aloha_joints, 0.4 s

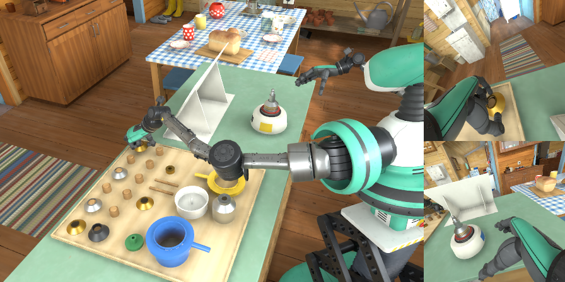R joints 67 37 -39 84 -84 63 -161, 612 -72 139, -27 71 -65, 92 39 4, 96, tips 15 -12 123, 21 106 124, 4 106 125, -13 107 122, -28 104 102. L joints 73 59 -45 47 44 -63 54, 617 662 21, 13 -8 -99, -43 -90 2, 29, tips 16 -16 108, 16 -75 108, 6 -44 69, -10 -41 62, -21 -40 56. Torso joints 166. Base. Camera -423 748 858, 73 -27 -63, -35 -94 0
[1.278, 1.029, -0.790, 0.819, 0.770, -1.100, 0.945, 0.30, 0.016, -0.016, 0.108, 0.016, -0.075, 0.108, 0.006, -0.044, 0.069, -0.010, -0.041, 0.062, -0.021, -0.040, 0.056, 1.174, 0.654, -0.688, 1.468, -1.472, 1.100, -2.807, 1.00, 0.015, -0.012, 0.123, 0.021, 0.106, 0.124, 0.004, 0.106, 0.125, -0.013, 0.107, 0.122, -0.028, 0.104, 0.102, 0.166, 0.000, 0.000, 0.000]

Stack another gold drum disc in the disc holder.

[1.282, 1.026, -0.790, 0.812, 0.770, -1.098, 0.940, 0.27, 0.016, -0.017, 0.108, 0.016, -0.076, 0.108, 0.007, -0.044, 0.069, -0.010, -0.041, 0.062, -0.021, -0.040, 0.055, 1.174, 0.653, -0.688, 1.467, -1.472, 1.101, -2.807, 1.00, 0.015, -0.012, 0.123, 0.021, 0.106, 0.124, 0.004, 0.106, 0.125, -0.013, 0.107, 0.122, -0.028, 0.104, 0.102, 0.166, 0.000, 0.000, 0.000]
